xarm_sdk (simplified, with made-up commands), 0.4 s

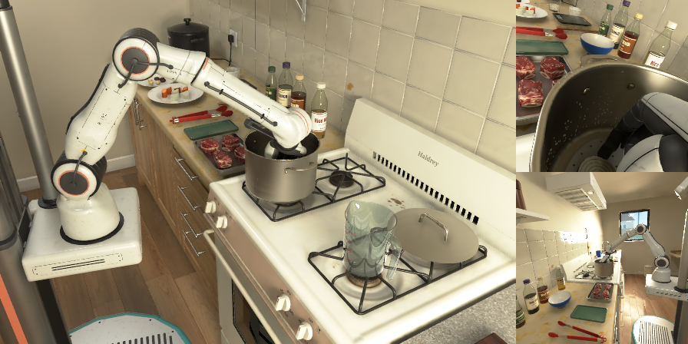R 593 75 70, -27 16 -95, 54 84 -1, 29, tips 22 32 177, 21 102 178, 9 63 92, -14 60 82, -31 58 75. Base. Camera 257 -1072 793, 22 83 -51, 97 -25 0
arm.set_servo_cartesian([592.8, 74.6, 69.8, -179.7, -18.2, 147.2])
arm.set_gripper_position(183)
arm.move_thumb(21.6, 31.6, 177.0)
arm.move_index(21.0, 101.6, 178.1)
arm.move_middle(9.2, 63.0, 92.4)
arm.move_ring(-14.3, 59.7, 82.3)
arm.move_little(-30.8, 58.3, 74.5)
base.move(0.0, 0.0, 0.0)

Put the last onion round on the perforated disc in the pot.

arm.set_servo_cartesian([592.7, 74.6, 69.5, -179.7, -18.2, 147.2])
arm.set_gripper_position(266)
arm.move_thumb(21.5, 22.7, 177.1)
arm.move_index(21.3, 110.5, 178.2)
arm.move_middle(9.2, 62.2, 105.6)
arm.move_ring(-13.9, 58.1, 91.8)
arm.move_little(-30.3, 55.8, 80.6)
base.move(0.1, -0.1, 0.0)
